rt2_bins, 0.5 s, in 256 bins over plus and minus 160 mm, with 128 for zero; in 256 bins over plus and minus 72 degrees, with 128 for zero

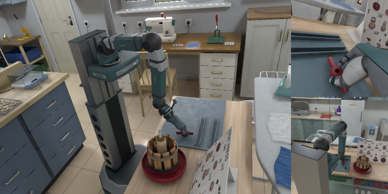R 535 22 810, 15 31 -94, 90 -43 0, 16, tips 16 24 125, 15 68 126, 6 43 74. Base. Camera 1038 -835 1699, -57 64 -53, 79 59 -14

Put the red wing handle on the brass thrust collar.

0 128 128 128 128 128 128 255 129 140 125 130 118 125 128 128 124 128 128 128
